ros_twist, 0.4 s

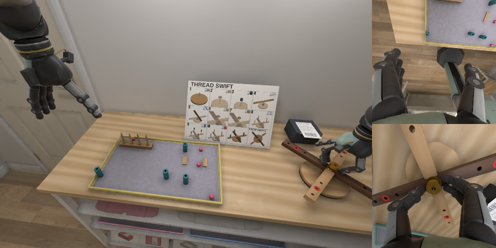R 587 -512 97, 0 1 -100, 87 49 1, 38, tips 0 -28 145, 23 26 146, 0 27 147, -23 97 134. L 470 366 355, 0 0 -100, 0 -100 0, 126, tips 0 76 145, 23 -74 147, 0 -74 147, -23 -74 147. Base. Camera 140 9 614, 77 9 -64, 11 -99 0

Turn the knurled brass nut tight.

right_twist: {linear: {x: 0.008, y: 0.011, z: 0.000}, angular: {x: -0.02, y: -0.01, z: 2.02}}
right_gripper: {position: 0.037}
right_thumb: {thumb_x: 0.000, thumb_y: 0.000, thumb_z: 0.000}
right_index: {index_x: 0.000, index_y: 0.000, index_z: 0.000}
right_middle: {middle_x: 0.000, middle_y: 0.000, middle_z: 0.000}
right_ring: {ring_x: 0.000, ring_y: 0.005, ring_z: -0.004}
left_twist: {linear: {x: 0.000, y: 0.000, z: 0.000}, angular: {x: 0.00, y: 0.00, z: 0.00}}
left_gripper: {position: 0.126}
left_thumb: {thumb_x: 0.000, thumb_y: 0.000, thumb_z: 0.000}
left_index: {index_x: 0.000, index_y: 0.000, index_z: 0.000}
left_middle: {middle_x: 0.000, middle_y: 0.000, middle_z: 0.000}
left_ring: {ring_x: 0.000, ring_y: 0.000, ring_z: 0.000}
cmd_vel: {linear: {x: 0.000, y: 0.000}, angular: {z: 0.000}}
